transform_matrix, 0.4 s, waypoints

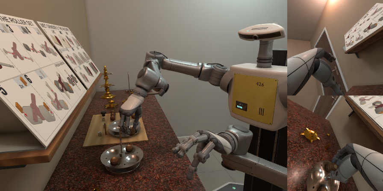R 704 -152 188, 5 -14 -99, 94 34 0, 26, tips 15 30 134, 25 72 135, 7 72 136, -11 46 60. L 722 214 237, 89 2 -46, -44 -23 -87, 104, tips 9 10 133, 25 -111 135, 7 -113 136, -11 -44 71. Base. Camera 1027 575 558, -46 -85 -27, -87 49 -5
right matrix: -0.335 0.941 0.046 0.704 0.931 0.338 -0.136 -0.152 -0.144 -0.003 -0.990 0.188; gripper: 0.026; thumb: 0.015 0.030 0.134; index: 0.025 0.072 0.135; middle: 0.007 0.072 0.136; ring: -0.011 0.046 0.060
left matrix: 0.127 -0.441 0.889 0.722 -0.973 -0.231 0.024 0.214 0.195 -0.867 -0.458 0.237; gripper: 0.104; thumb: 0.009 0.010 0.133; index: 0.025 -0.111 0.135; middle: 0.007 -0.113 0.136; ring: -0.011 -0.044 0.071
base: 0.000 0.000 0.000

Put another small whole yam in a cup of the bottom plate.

right matrix: -0.334 0.941 0.049 0.705 0.932 0.338 -0.133 -0.153 -0.141 0.001 -0.990 0.100; gripper: 0.011; thumb: 0.013 0.041 0.131; index: 0.025 0.069 0.134; middle: 0.007 0.065 0.133; ring: -0.011 0.045 0.061
left matrix: 0.126 -0.441 0.889 0.722 -0.973 -0.229 0.024 0.214 0.193 -0.868 -0.458 0.237; index: 0.026 -0.113 0.135; middle: 0.006 -0.113 0.136
